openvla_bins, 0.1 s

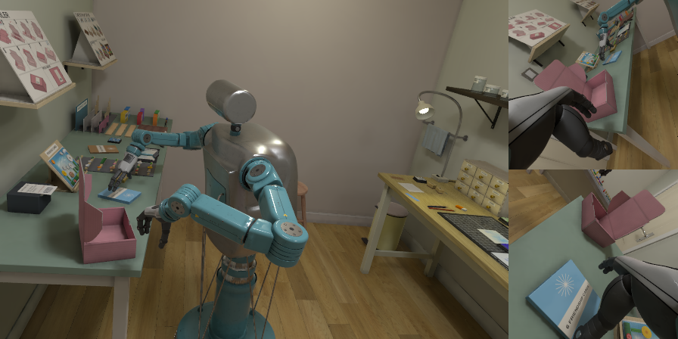R -565 65 1665, -39 86 34, -16 30 -94, 96, tips 15 -31 111, 21 124 112, 4 125 113. L -298 199 1155, -26 87 41, 74 46 -49, 61, tips 15 -9 124, 21 -84 126, 4 -84 125. Base. Camera 1570, 16 -93 -34

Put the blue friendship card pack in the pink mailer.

127 134 130 128 128 128 255 128 131 130 128 125 131 128 124 131 128 128 128 128 128 128 162 128 128 128 128 128 128 128 128 128 128 128 128
